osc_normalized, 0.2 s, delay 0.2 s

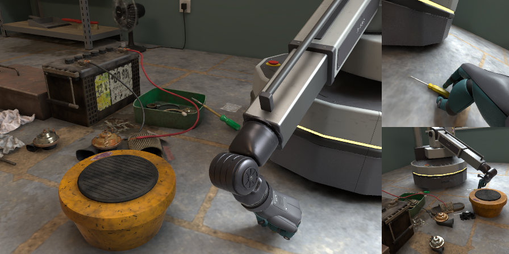R 425 256 15, -14 -31 -94, -91 42 0, 10, tips 16 27 122, 15 68 123, 6 36 87, -9 31 78, -18 32 70. Camera 793 685 517, -31 -84 -45, -94 34 3

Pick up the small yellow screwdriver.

[0.000, 0.000, 0.000, 0.000, 0.000, 0.000, 0.93, 0.000, 0.000, 0.000, 0.000, 0.000, 0.000, 0.000, 0.000, 0.000, 0.000, 0.000, 0.000, 0.000, 0.000, 0.000]
